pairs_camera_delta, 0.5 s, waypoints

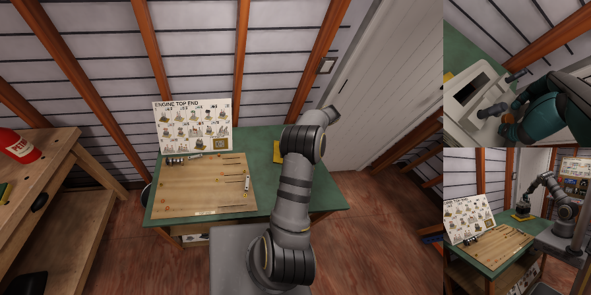R 420 -75 800, 9 66 75, 23 -74 63, 14, tips 12 21 105, 13 58 106, 6 37 59. Base. Camera 746, 0 -65 -76

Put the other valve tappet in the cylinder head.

position x=+0 y=-40 z=-47 grip=-1 thumb thumb_x=+0 thumb_y=+0 thumb_z=+0 index index_x=+0 index_y=+0 index_z=+0 middle middle_x=+0 middle_y=+0 middle_z=+3 | base forward=+0 left=+0 turn_left=+0.0
